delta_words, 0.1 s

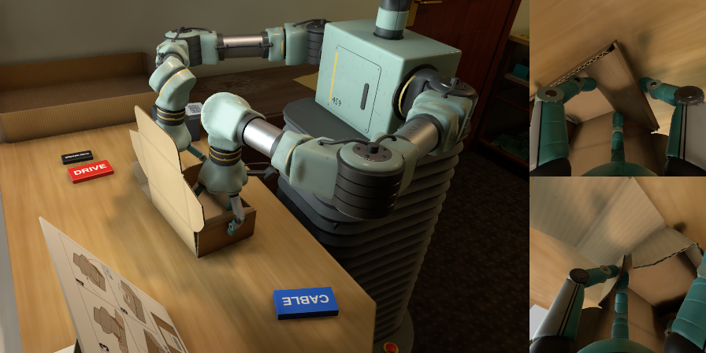R -188 593 864, -9 99 -5, 75 3 -66, 69, tips 0 -6 143, 100 55 125, 2 7 141. L -53 585 723, -4 100 6, 59 7 -81, 68, tips 0 42 144, 36 -21 144, -36 -21 144. Base. Camera 1482, 4 55 83, 100 -6 0

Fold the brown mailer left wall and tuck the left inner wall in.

R down 1 tipaway 0 open 1t500515490i496503502m504488494 L down 21 near 4 tipnear 1 tipright 1 close 7t500500500i496503494m505503494 B500500500
